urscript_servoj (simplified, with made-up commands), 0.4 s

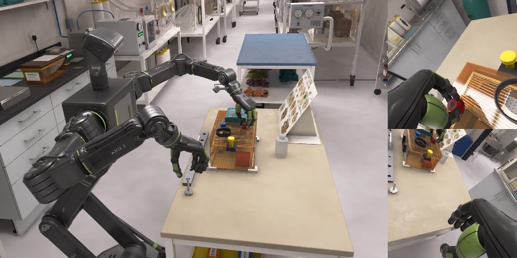R joints 111 79 -86 109 113 -76 -17, 411 -311 1112, -1 0 -100, 65 76 0, 38, tips 15 20 124, 21 74 125, 4 73 125, -12 74 122, -28 76 109. L joints 103 61 -103 98 92 -49 8, 543 256 1001, 1 -3 -100, -87 50 -3, 15, tips 15 -31 123, 24 -59 125, 6 -63 125, -10 -43 56, -22 -42 51. Torso joints 409. Base. Camera 626 -1154 1665, -20 88 -44, 98 19 -5
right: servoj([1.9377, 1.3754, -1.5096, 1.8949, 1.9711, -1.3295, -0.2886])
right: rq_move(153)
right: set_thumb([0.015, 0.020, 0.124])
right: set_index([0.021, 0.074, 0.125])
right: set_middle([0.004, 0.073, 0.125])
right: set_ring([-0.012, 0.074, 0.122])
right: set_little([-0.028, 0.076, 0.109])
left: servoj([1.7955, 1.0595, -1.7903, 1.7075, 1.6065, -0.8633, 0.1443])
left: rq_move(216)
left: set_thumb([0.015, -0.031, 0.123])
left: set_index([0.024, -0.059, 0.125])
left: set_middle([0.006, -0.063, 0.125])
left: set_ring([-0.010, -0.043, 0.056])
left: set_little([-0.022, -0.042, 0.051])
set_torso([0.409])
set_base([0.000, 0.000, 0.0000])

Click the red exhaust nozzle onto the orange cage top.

right: servoj([1.9373, 1.3717, -1.5100, 1.8918, 1.9707, -1.3296, -0.2880])
right: set_middle([0.004, 0.074, 0.126])
right: set_little([-0.027, 0.075, 0.110])
left: servoj([1.7748, 1.0535, -1.8008, 1.7011, 1.6008, -0.8670, 0.1415])
left: rq_move(254)
left: set_thumb([0.016, -0.049, 0.118])
left: set_index([0.022, -0.052, 0.123])
left: set_middle([0.005, -0.050, 0.120])
left: set_ring([-0.010, -0.042, 0.056])
left: set_little([-0.021, -0.041, 0.051])
